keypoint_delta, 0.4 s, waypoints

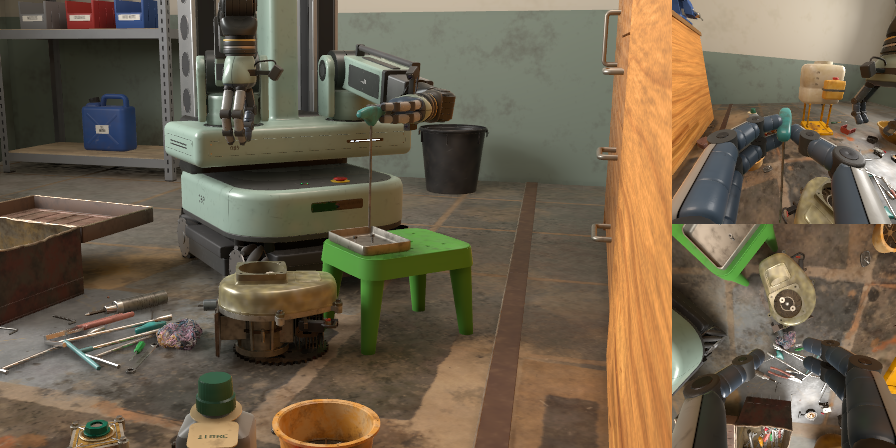R -178 161 1555, 0 100 0, -23 0 -97, 41, tips 0 -30 145, 12 28 146, -12 29 146. L 85 119 1552, -55 0 -83, -83 0 55, 5, tips 0 13 145, 12 -10 145, -12 -8 146. Camera 585, 0 21 98, 100 0 0

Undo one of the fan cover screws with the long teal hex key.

R536428458465501504535501499t500500500i500500500m500500500 L425506459487501512476501515t500483492i500516491m500515492
